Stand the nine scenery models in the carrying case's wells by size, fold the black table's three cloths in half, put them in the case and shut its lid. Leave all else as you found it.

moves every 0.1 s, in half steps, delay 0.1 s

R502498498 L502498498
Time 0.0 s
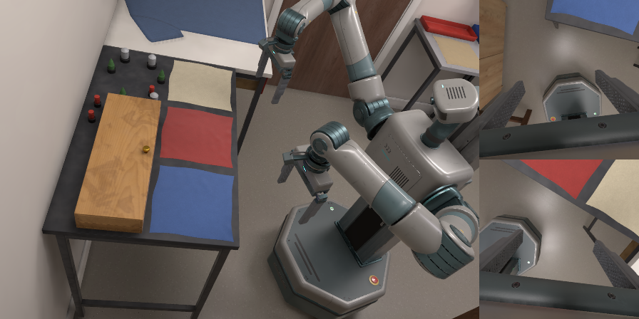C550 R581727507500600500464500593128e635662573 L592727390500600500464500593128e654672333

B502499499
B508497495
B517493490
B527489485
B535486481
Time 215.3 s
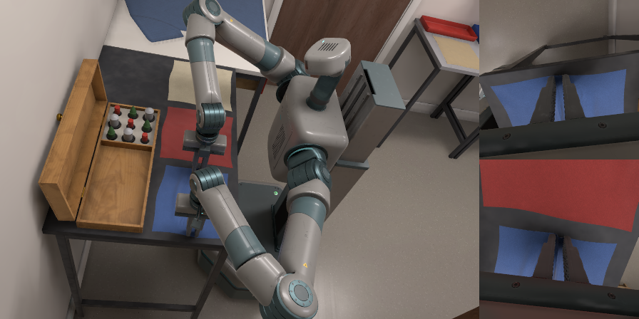C550 R529770438500600500600500500014e516673517 L528770381500600500400500500013e575705311

R502500502500500500494 L502500502498500500495
hold
hold
hold
R502500500500500500495 L502498500500500500495
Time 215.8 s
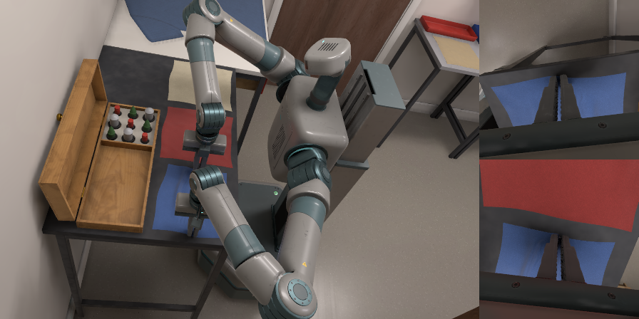C550 R529770438500600499600500500007e516674517 L528770381500600499400500500006e574705311

hold
hold
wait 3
L501494504502498502500
L501490504502498502520
L503488507
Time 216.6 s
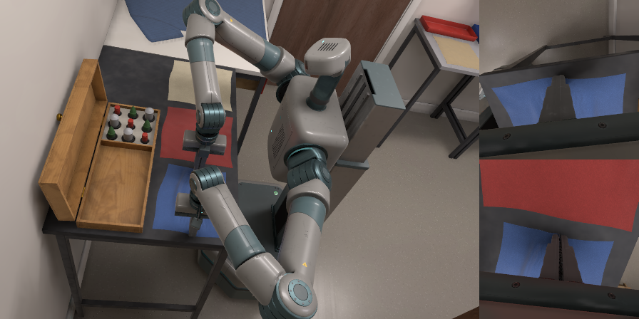C550 R529770438500600500600500500003e516674517 L528770381500600500400500500000e575705311

L505488507500500500540
L505490507
L505494507500500500540
L503498505500500500540
L504500503500500500540
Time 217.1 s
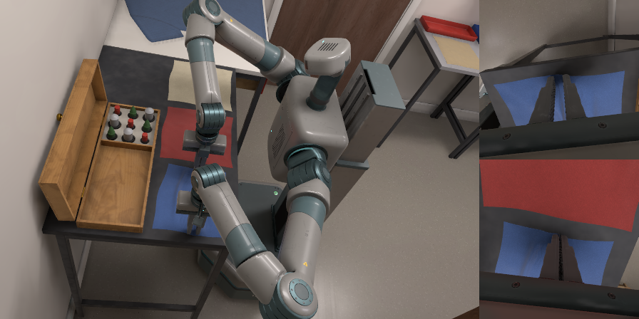C550 R529770438500600500600500500003e516674517 L528769382500600500400500500041e575704311

L502502502500500500516
L502504502
L502506502
L502508500
L502508500
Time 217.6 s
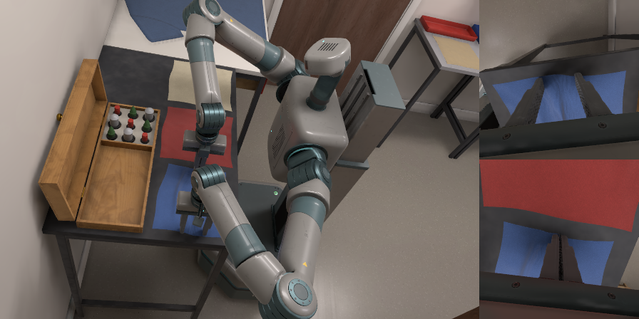C550 R529770438500600500600500500003e516674517 L528770382500600500400500500057e574704311

L502506500
hold
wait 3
L502502502500500500492
hold
hold
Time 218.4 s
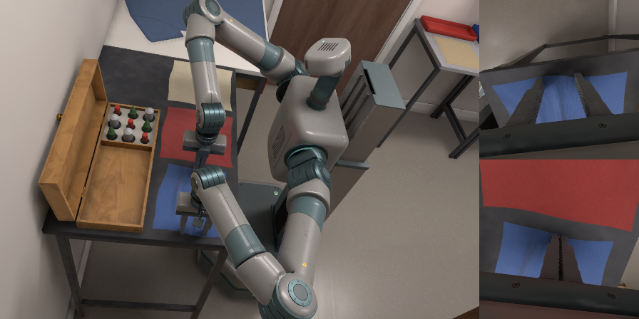C550 R529770438500600500600500500003e516674517 L528770382500600500400500499051e574705311

hold
L502502500500500500492
hold
L502502500500500500493
hold
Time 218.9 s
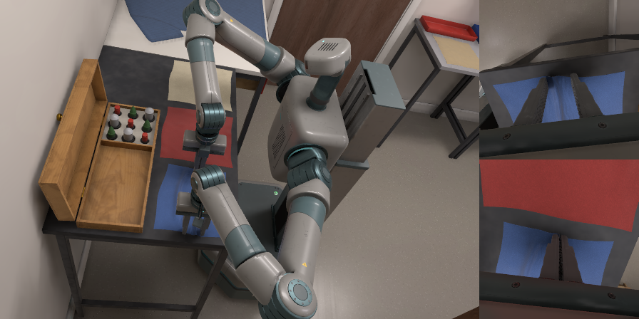C550 R529770438500600500600500500003e516674517 L528770382500600501400500499042e574705311

L502502500500500500492
hold
L502502500500500500492
hold
L502502502498500500493
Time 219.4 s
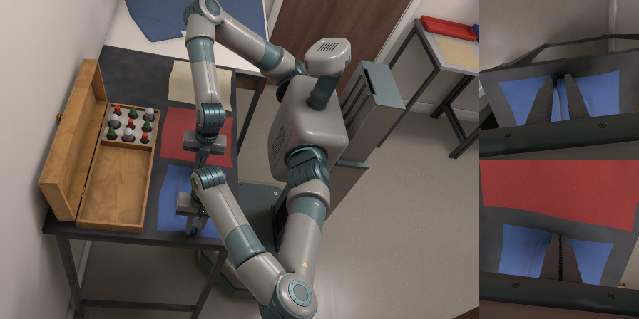C550 R529770438500600500600500500003e516674517 L528770382500600501400500499021e575705311

hold
L502502502498500500494
hold
hold
L502502500500500500495
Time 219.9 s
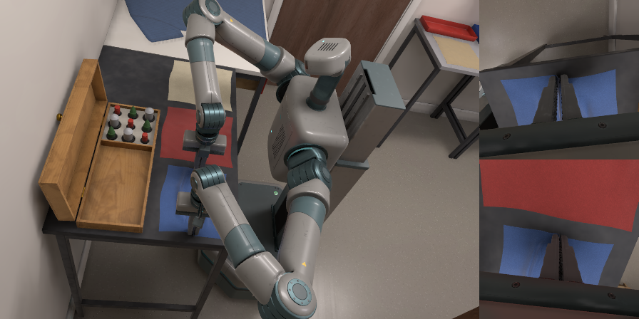C550 R529770438500600500600500500003e516674517 L528770382500600500400500499008e574705311

hold
hold
hold
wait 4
R502490502 L504494501
R502480502 L504482501
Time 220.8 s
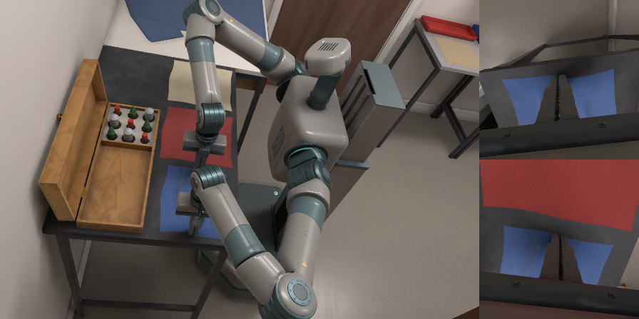C550 R529770438500600500600500500003e516674517 L528770382500600500400500499003e574705311

R502460502 L504462501
R502442502 L504442503500502502500
R502428502502500502500 L504428503
R500422502e523464507 L502422502
R500418502e525462507 L500418502e502464509
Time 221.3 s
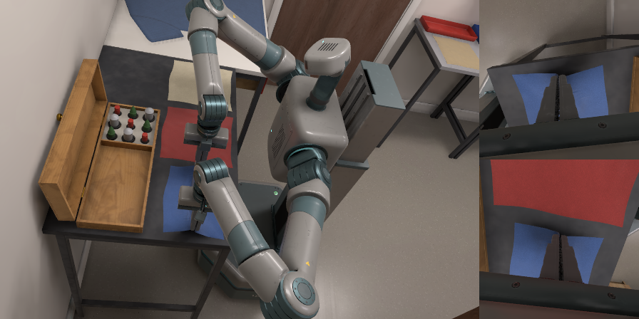C550 R529761438500600500600500500003e518670519 L528761382499600500400499500003e575703311

R497418504502500502500e527462510 L500418502500500502500
R495416505501500506500 L497416504499500506500
R493418505500498508500 L497418505498500508500
R493418505500498510500 L494418507498500510500
R493422505500500510500 L492422507500500510500
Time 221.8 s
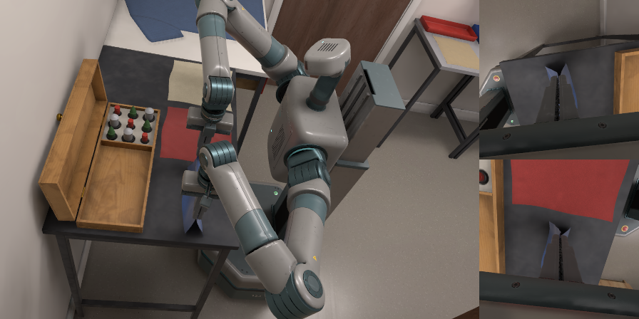C550 R527745439497600500600503500003e523662522 L528745382496600500400496500003e576696313

R494430507500500510500 L492430507500500510500
R495440505500500508500 L495440505
R497454505501500506500 L497454504499500506500e503478507
R497466504 L497466504
R499480504 L499480504
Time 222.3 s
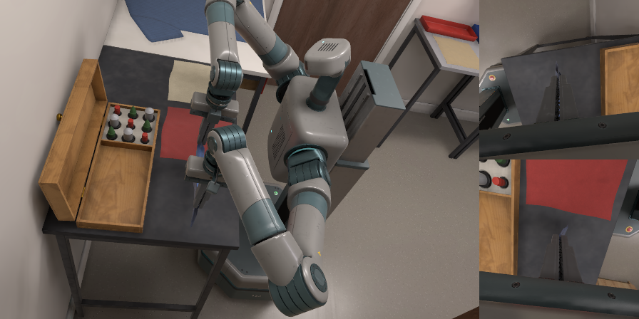C550 R526732439491600500600509500003e528655523 L526733383491600500400491500003e576690315

R500490502500500502500 L499488504500500502500
hold
hold
hold
hold
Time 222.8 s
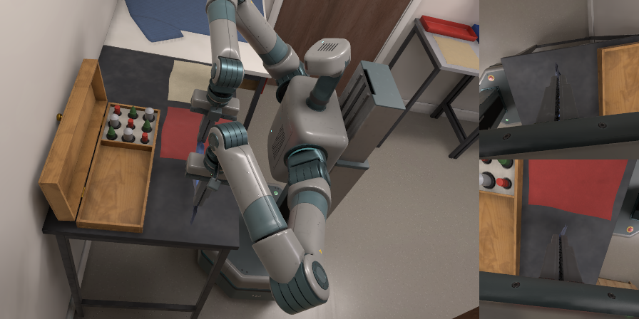C550 R526730439490599500599510500003e529654524 L526731383490599500401490500003e576689315

hold
hold
R501500504
hold
hold
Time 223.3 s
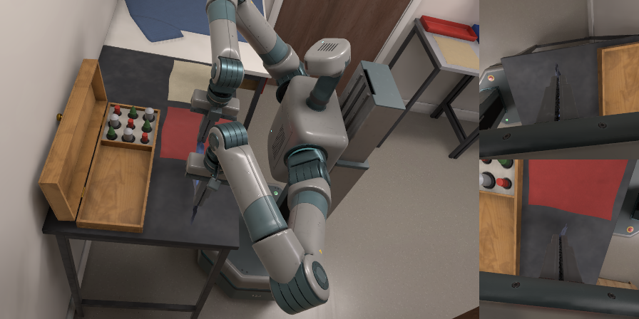C550 R525731439490599500599510500003e529654524 L526731383490599500401490500003e576689315

hold
R504498503
hold
hold
hold
R487498503499500504500 L487498503499500504500
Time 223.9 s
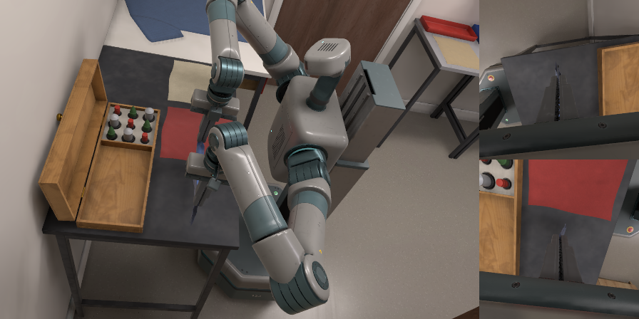C550 R526731440490599500599510500003e529654524 L526731383490599500401490500003e576689315

R470498506500500510500 L470498506500500510500
R445498509499500516500 L447498509501500516500
R428498511499500522500e505494505 L428498511499500522500
R416498511499500526500e505494505 L416496513501500525500
R409498514500500529500e505494505 L409496514500500529500
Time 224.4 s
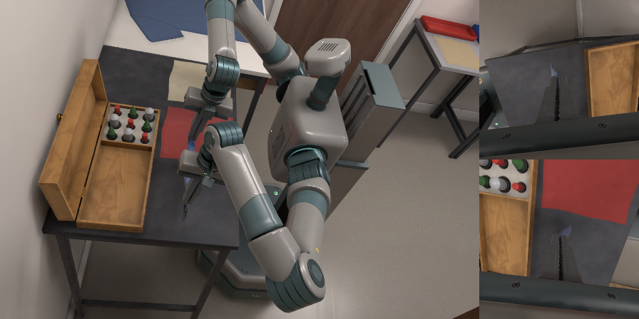C550 R515731441480598500598520500003e530654525 L515731385480598500402480500003e573688317

R405496513500500529500e501498506 L405494513500500529500
R403496512500500529500 L403496512500500531500
R403496512500500529500 L403498512500500529500e478500510
R405500513500500531500 L403498512500502531500e478502510
R406504509500500531500 L406502511500502531500e480506506
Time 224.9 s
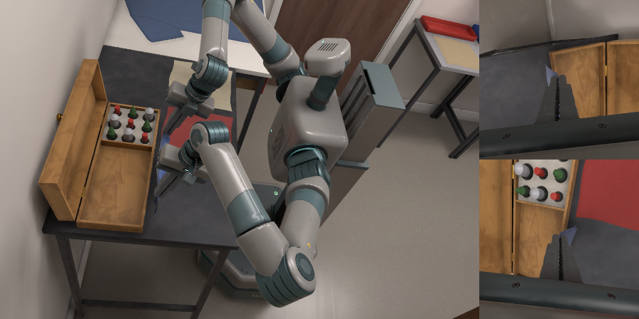C550 R497730443463593500593537500003e530654526 L497731387463593500407463500003e569688318

R407506507499500533500 L407504507499500533500
R407510505500500531500 L407510505500500531500
R407512503498500528500 L407512503500500531500
R414516502499500524500 L412516502501500525500
R420518502498500518500 L420518503500500518500
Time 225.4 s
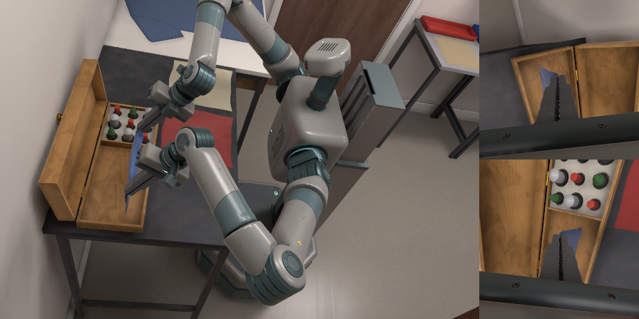C550 R478733444445584500584555500003e528655526 L478733388445584500416445500003e564690320

R430520502499500512500e480524488 L428518501499500512500e471510512
R436520501 L436518503e470504514
R444518503 L445518501e472502515
R453516502 L453516502
R459514502 L461514502
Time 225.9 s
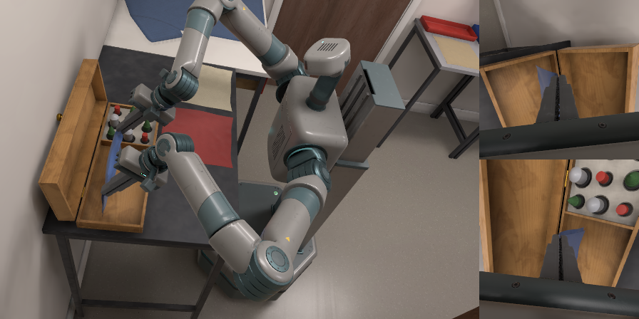C550 R463737444440580500580560500003e524660524 L463737387440580500420440500003e558692322

R467512501 L467510501
R473508501 L475508501
R481506502 L481506502
hold
L495500503
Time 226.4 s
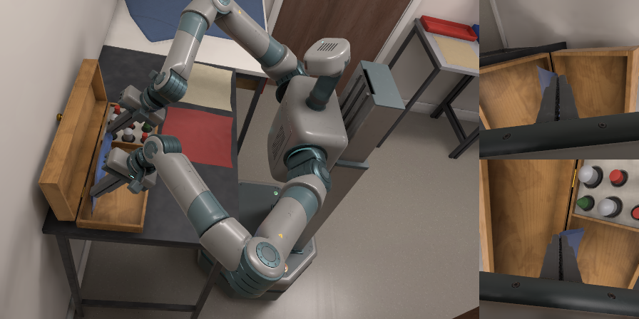C550 R457740444440580500580560500003e521664523 L457740387440580500420440500003e554693324

hold
hold
hold
hold
hold
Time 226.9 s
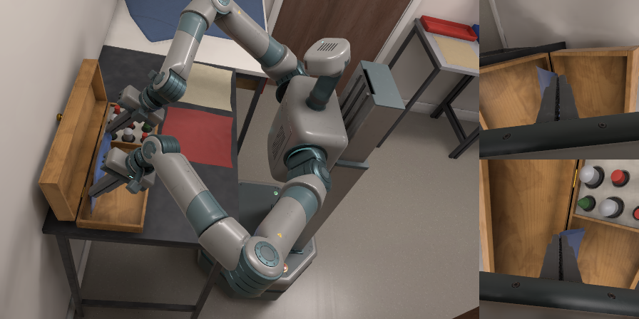C550 R457740444440580500580560500003e521664523 L457740388440580500420440500003e554693325

R493502503 L493500503
R487506503 L487504503502500500500
R481512504 L481510504
R483518505 L483516503
R495522503 L497520504
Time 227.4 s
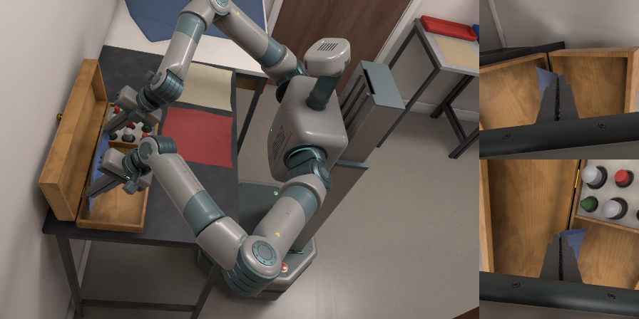C550 R454741444440580500580560500003e520665523 L454741388440580500420440500003e553693325

R512526502 L512524502
R524526503 L524526503
R530526502 L530526502
R532526503 L533526501
R535526501 L533526501
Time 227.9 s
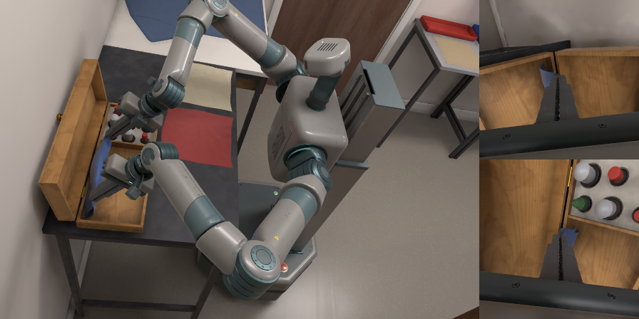C550 R457747444439580500580561500003e519667523 L457747388439579500421439500003e554696323

R535526501 L535526501e512510490
R535526501 L534526503e512508490
R532526503 L532526503
R532526503 L532526503
R532528503 L533528501
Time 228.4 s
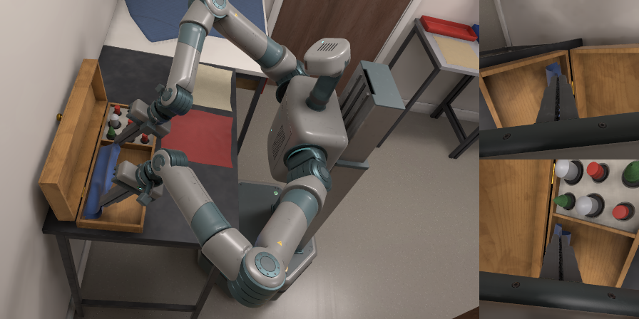C550 R464753444439580500580561500003e519667522 L464753388439579500421439500003e557699321

R532528503e500502490 L533526501
R532528503 L534526503
R532526503 L532526503
R533526501 L532526503
R533526501 L533526501
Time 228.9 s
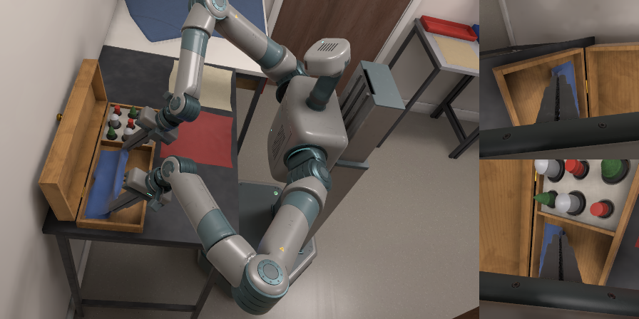C550 R469758444439580500580561500003e519667521 L469758388439579500421439500003e559701319

R533526501 L532526503
R530526502 L530526502
R528524502 L526522501
R524520503 L524518501
R520516502 L520514502
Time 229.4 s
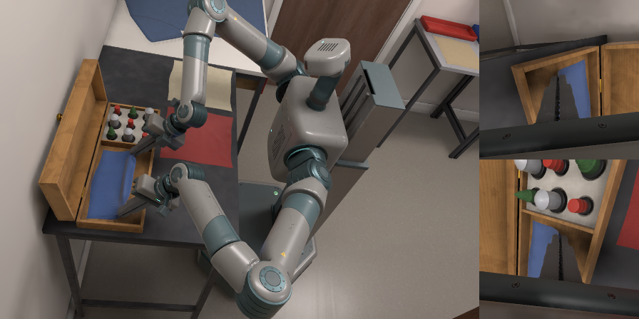C550 R476764444439580500580561500003e519669519 L476764388439580500420439500003e562705316

R516512501 L516510503
L510506502
hold
hold
hold
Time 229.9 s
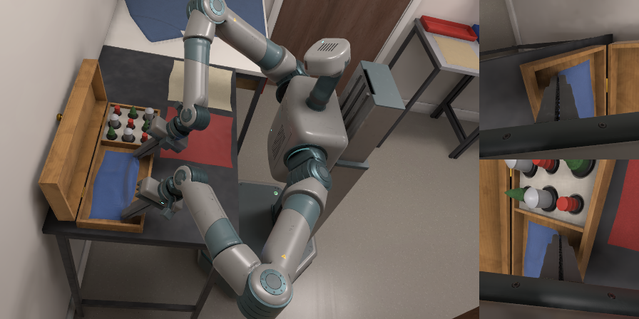C550 R477766444440580500580560500003e518669518 L477766388440580501420440500003e562706316

R504496503500498500513 L502496502500500500512
R503494505
R501492504 L502494502498500502500
L502494502
hold
R502494500 L502494500500500500500
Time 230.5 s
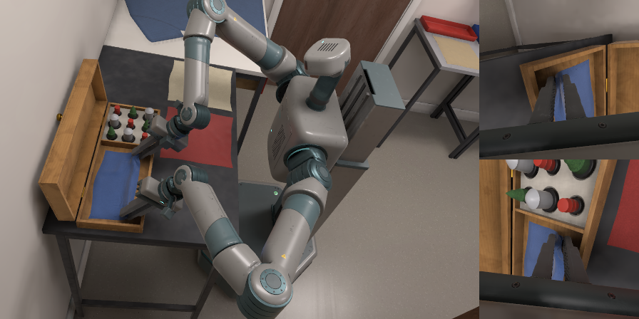C550 R477765444440580499580560501016e518669519 L477766388439579500421439500015e562706316

R506490501 L506490501
R510486502 L510486502
R514482501 L514482503
R514480501 L516480501e508488500
R516476501 L516476501
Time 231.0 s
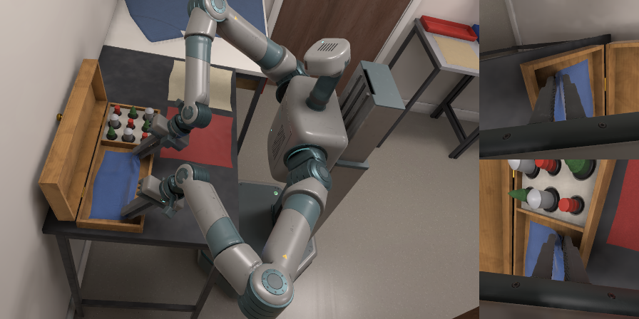C550 R478764444440580499580560501016e519668519 L478764388439579500421439500015e563705316

R518474502 L518474500
R522472503 L522472503
R524470501 L522468501
R524466501e517476497 L524466503
R524466503 L524466501
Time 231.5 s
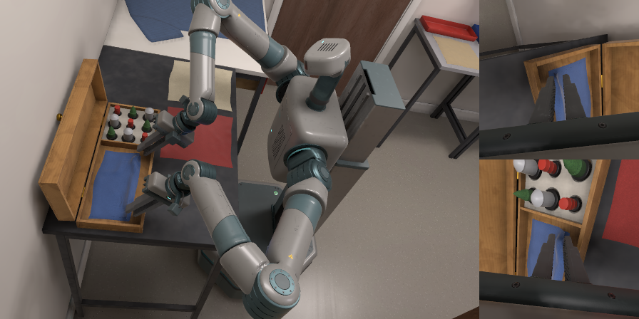C550 R482759444440580499580560501016e521665520 L482759388439579500421439500015e566703315

R518474502 L520474502
R512486502
hold
hold
R511490504501500496503 L511490504499500496503
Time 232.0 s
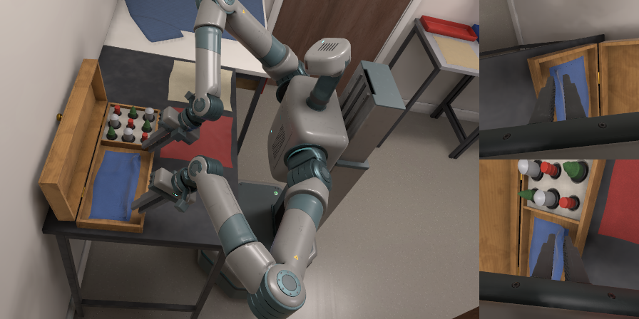C550 R485755444440580499580560501016e524661520 L485755388439579500421439500015e567702314

R525482509502500492507 L523482509500500492508
R542470515501500486500 L540470515499500485500
R557464522500502482508 L555462522500500482507
R571458531499502475500 L570456529499498475500
R579456541500502471505 L577454541500498471505e484442527
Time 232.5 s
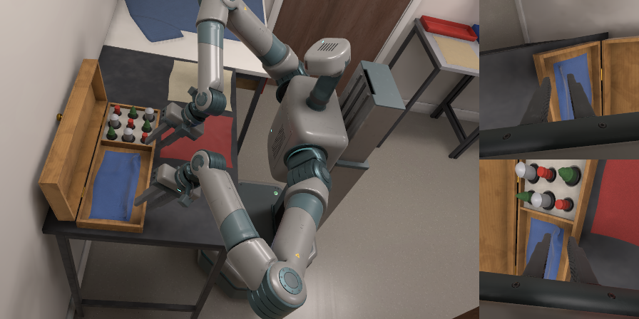C550 R490751446445583500583555501031e525659523 L490751390445583500417445500030e567699315

R577466561500500469500 L575466559498500469500
R571484580500500469505 L569482578500500469505
R561500597500500471500e503508603 L560498594500500471500
R555510606499500473505e504514607 L554508603500500471505
R555512610501500474500 L553512607499500473500
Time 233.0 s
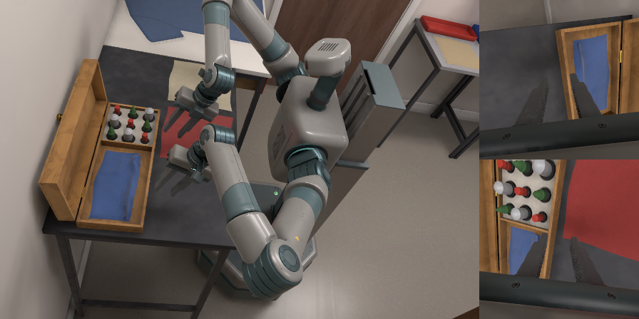C550 R506746460464593500593536500046e528657544 L505746404464593500407464499045e557684326

R555514610501500474505 L553514607499500473505e422446588
R555514610501500474500 L553514607501500476500e426452591
R555514610501502476505 L551514607501500476505e429456593
R555514610501502476500 L551514607501500476500e429466595
R553516607501500476500 L551516607501500476500e430474598
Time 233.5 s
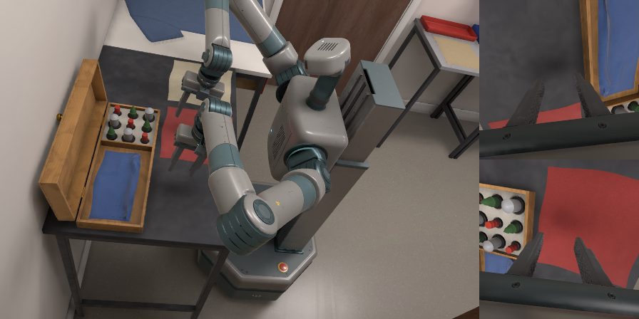C550 R515749480479598500598521500056e529661562 L514749423479598499402479499055e545675341

R551524599501500478500 L547524598501500478500e436484593
R545532589500500480500 L543532587502500480500e441494584
R540538574501500484500 L538538573501500484500
R534540562501500486500 L532540560501500488500
R526536550 L527536549502500490500
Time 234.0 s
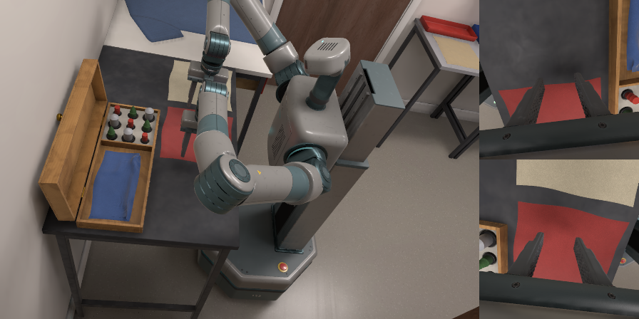C550 R525755501495600500600505500056e534671585 L524755444495600499400495499055e530671362

R522532541502500492500 L522532539502500492500
R516524530501500494500 L516524530
R514516521 L512518521501500496500
R510510512 L508510512
hold
